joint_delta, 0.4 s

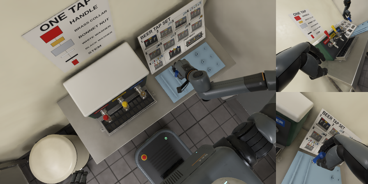R joints 0 91 -47 136 9 -55 98, 423 -314 1021, 0 0 -100, 96 -29 0, 17, tips 17 30 123, 25 64 125, 6 62 125, -13 42 56. L joints -40 41 9 92 -48 58 68, 330 371 976, 37 -39 -84, -61 59 -53, 22, tips 17 -27 123, 25 -66 124, 6 -66 125, -14 -66 121. Torso joints 844. Base. Camera 316 44 2107, 15 -13 -98, -65 -76 0

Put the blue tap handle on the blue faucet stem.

R629373456564548332402485t501510498i500495499m500495498r500500500 L499500501501500500501501t500501500i500500500m500500500r500500500 T499 B500500500
